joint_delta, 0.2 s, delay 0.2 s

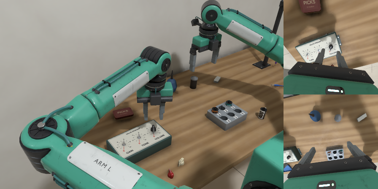R joints 81 39 -59 89 81 -115 46, 643 -258 177, 0 0 -100, 0 -100 0, 110. L joints 89 25 -82 102 91 -97 46, 552 51 113, 0 -1 -100, -50 -87 0, 40. Torso joints 494. Camera 8 463 673, 68 -46 -57, -56 -83 0

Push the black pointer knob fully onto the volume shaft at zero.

R499501500500500501500500 L538492531485540458500510
